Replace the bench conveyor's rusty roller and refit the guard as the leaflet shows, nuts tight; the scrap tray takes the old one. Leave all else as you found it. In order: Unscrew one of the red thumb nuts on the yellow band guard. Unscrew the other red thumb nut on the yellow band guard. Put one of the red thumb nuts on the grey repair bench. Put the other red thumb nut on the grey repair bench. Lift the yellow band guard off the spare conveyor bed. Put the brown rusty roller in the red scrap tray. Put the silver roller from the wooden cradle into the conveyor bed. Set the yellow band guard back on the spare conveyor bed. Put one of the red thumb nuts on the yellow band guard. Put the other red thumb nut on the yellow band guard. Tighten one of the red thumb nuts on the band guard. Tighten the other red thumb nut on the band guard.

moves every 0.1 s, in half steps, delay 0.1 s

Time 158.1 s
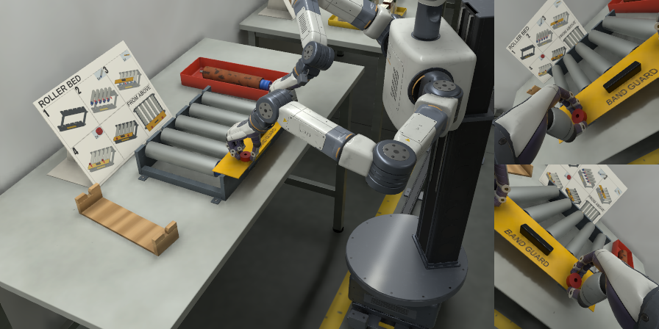C537 R515730621500600499406501533023t515528624i525566625m506565624r490543556l478542551e537655691 L487729567500600500587500451022t518472624i523434625m505436625r490457556l478458551e570696503

hold
R498498501500522500500t505538482i497480492m500484493 L499500498497522499500
R497498499502558499500 L499498498497558499500t494470488i499517494m501513494
R497498499503586498500t505540482i496477492m500482493 L501498497500586500500
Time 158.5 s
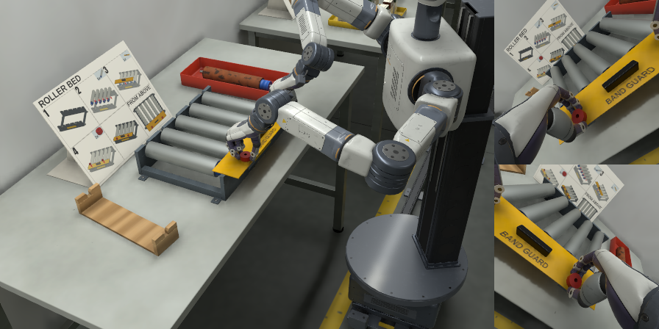C537 R515730620500600499410501544022t515528624i525565625m506564624r490543556l478542551e537655690 L486729567500600499581499442022t519472624i523434626m504436625r490457556l478458551e570696503

R499500498500490500500t506540482 L499502498500490500500
Lt490471488
Rt511540482i497480493
hold
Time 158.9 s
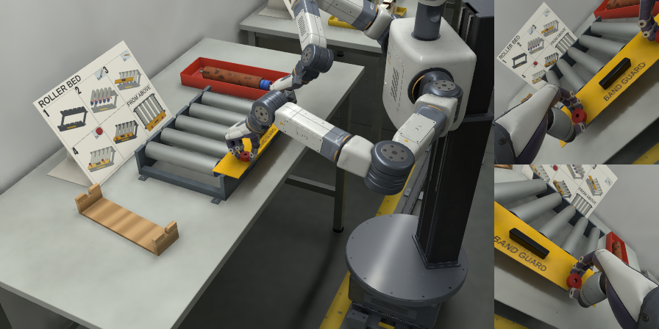C537 R515730621500600499411501546022t514527624i525565626m507565625r490543556l478542551e537655688 L487729567501600499580499440022t515472624i525435625m505435625r490457556l478458551e569696503

Li497515495
R499502498500504500500t507538484i495480493m498483493 L499500498t495469487i496516494m500515494
R499500498500532500500t506530489i496484494m498487495r500501499
R499500498499566498500t505524492i496487495m499490496e501500446
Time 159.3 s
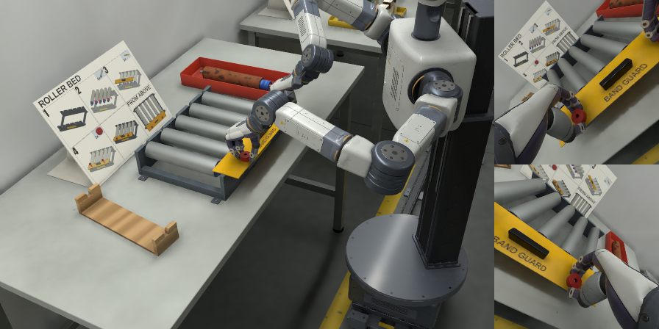C537 R515730620500600499416500555022t515527624i525565626m506564625r490543556l478542551e537655685 L487729567501600499580499440023t515472624i524434625m505435625r490457556l478458551e569696503

R498500497499584498500t504521493i497488496m500493497 Lt496467486i497518494m501516493
R496500498502588499500t504520494i498489497 Lt496466485i497519493
R497498499502590499500t506525492i498487496m500490496e486536455 Lm500517493
R499498498500588500500t506523493i498488496e472564475 Lm499516493
